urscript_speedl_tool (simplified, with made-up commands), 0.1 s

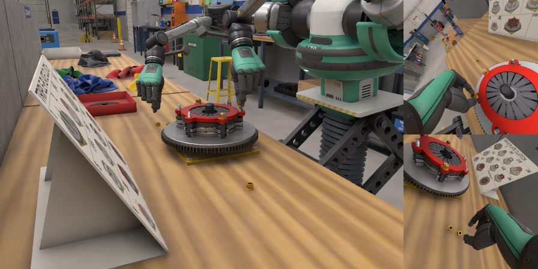R -148 277 1083, 1 100 0, -14 0 -99, 11, tips 15 29 125, 15 66 126, 6 44 74, -10 40 66, -21 39 59. L 100 210 881, 0 100 0, -18 0 98, 1, tips 15 -36 124, 16 -59 125, 7 -45 63, -10 -43 56, -22 -42 51. Base. Camera 342, 0 32 95, 100 1 0

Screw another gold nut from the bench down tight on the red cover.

right: speedl(in_tool([0.000, 0.000, 0.000, 0.00, 0.00, 0.00]), a=5)
right: rq_move(226)
right: set_thumb([0.000, 0.000, 0.000])
right: set_index([0.000, 0.000, 0.000])
right: set_middle([0.000, 0.000, 0.000])
right: set_ring([0.000, 0.000, 0.000])
right: set_little([0.000, 0.000, 0.000])
left: speedl(in_tool([0.002, 0.001, 0.019, -0.03, 0.03, 0.33]), a=5)
left: rq_move(255)
left: set_thumb([0.000, 0.000, 0.000])
left: set_index([0.000, 0.000, 0.000])
left: set_middle([0.000, 0.000, 0.000])
left: set_ring([0.000, 0.000, 0.000])
left: set_little([0.000, 0.000, 0.000])
set_base([0.000, 0.000, 0.00])
